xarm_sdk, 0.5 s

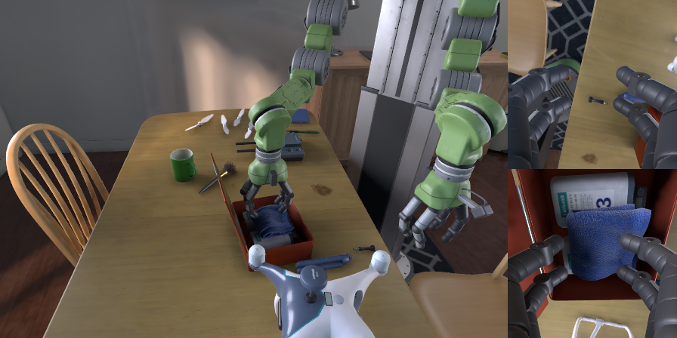R 546 -3 113, 1 0 -100, -88 47 -1, 54, tips 18 -35 147, 18 35 146, -18 34 146, -18 -36 146. L 427 343 185, 0 0 -100, 90 -43 0, 45, tips 18 31 146, 18 -31 147, -18 -31 147, -18 31 146. Camera 1032 475 672, -57 -62 -54, -74 68 0
right.set_servo_cartesian([545.7, -3.3, 112.6, -179.6, 0.1, -117.9])
right.set_gripper_position(364)
right.move_thumb(18.2, -35.2, 146.6)
right.move_index(18.4, 34.9, 146.3)
right.move_middle(-18.4, 34.3, 146.3)
right.move_ring(-18.4, -35.6, 146.3)
left.set_servo_cartesian([426.5, 343.3, 184.9, -179.9, 0.0, 64.8])
left.set_gripper_position(306)
left.move_thumb(18.2, 30.6, 146.4)
left.move_index(18.4, -30.8, 146.5)
left.move_middle(-18.4, -31.0, 146.6)
left.move_ring(-18.4, 31.1, 146.3)

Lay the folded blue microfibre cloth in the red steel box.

right.set_servo_cartesian([496.0, 8.4, 173.7, -179.6, 0.0, -117.8])
right.set_gripper_position(368)
right.move_thumb(18.2, -34.7, 146.6)
right.move_index(18.4, 35.6, 146.5)
right.move_middle(-18.4, 34.6, 146.0)
right.move_ring(-18.4, -35.7, 146.2)
left.set_servo_cartesian([426.2, 343.3, 185.0, -179.9, 0.0, 64.8])
left.set_gripper_position(307)
left.move_thumb(18.2, 30.8, 146.4)
left.move_index(18.4, -30.9, 146.5)
left.move_middle(-18.4, -31.4, 146.6)
left.move_ring(-18.4, 30.7, 146.4)
